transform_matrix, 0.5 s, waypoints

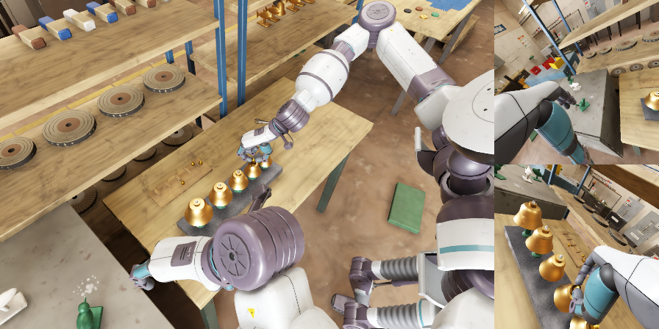R 651 -161 128, 0 0 -100, 98 18 0, 0, tips 24 42 134, 27 71 136, 8 54 92. L 593 398 437, 0 -1 -100, -97 -24 0, 119, tips 21 14 152, 30 -130 154, 6 -130 154. Base. Camera 445 544 992, 20 -61 -77, -94 -34 3
right matrix: -0.181 0.984 0.001 0.651 0.984 0.181 0.004 -0.161 0.003 0.001 -1.000 0.128; gripper: 0.000; thumb: 0.024 0.042 0.134; index: 0.027 0.071 0.136; middle: 0.008 0.054 0.092
left matrix: 0.243 -0.970 0.003 0.593 -0.970 -0.243 -0.007 0.398 0.008 -0.002 -1.000 0.437; gripper: 0.119; thumb: 0.021 0.014 0.152; index: 0.030 -0.130 0.154; middle: 0.006 -0.130 0.154
base: 0.000 0.000 0.000

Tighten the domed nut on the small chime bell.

right matrix: 0.492 0.870 0.000 0.650 0.870 -0.492 0.001 -0.162 0.001 0.000 -1.000 0.127; thumb: 0.025 0.050 0.129; index: 0.029 0.061 0.131; middle: 0.008 0.054 0.087
left matrix: 0.244 -0.970 0.003 0.593 -0.970 -0.244 -0.008 0.399 0.008 -0.001 -1.000 0.437
